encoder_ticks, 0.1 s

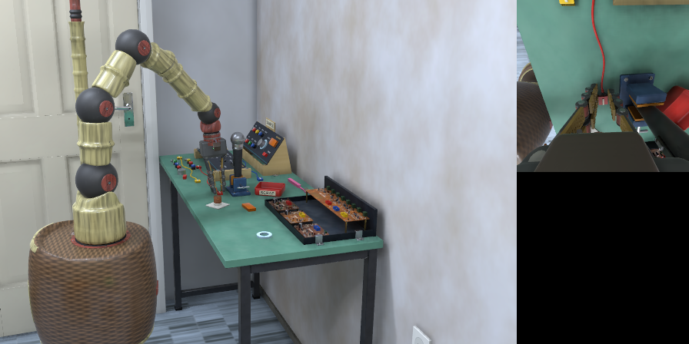R joints -44 3 29 101 -9 46 -51, 414 332 23, 10 -7 -99, 98 21 8, 21. Torso joints 13. Base. Camera 343 -1860 707, 10 96 -27, 99 -10 0
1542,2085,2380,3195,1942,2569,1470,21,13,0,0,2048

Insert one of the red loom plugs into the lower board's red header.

1548,2063,2371,3205,1962,2576,1446,0,13,0,0,2048
